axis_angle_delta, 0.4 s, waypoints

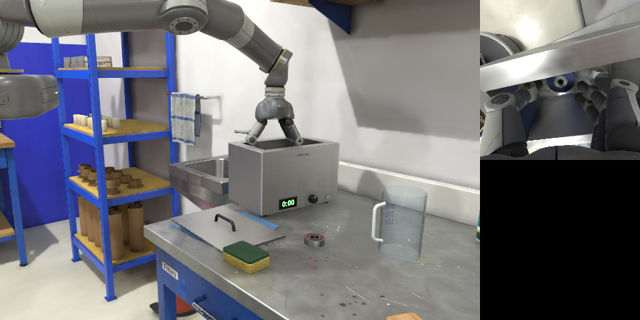R 737 184 931, -2 -1 -100, 100 -2 -1, 66, tips 0 -46 176, 30 43 178, 0 44 178, -30 43 178. Camera 332 -926 1179, 26 94 -22, 96 -26 0

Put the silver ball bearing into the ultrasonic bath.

position: -0.1 -0.8 8.5; rotation: 0.26 0.34 0.90 0.9; gripper: 6.6; thumb: 0.0 0.0 0.0; index: 0.0 0.0 0.0; middle: 0.0 0.0 0.0; ring: 0.0 0.0 0.0
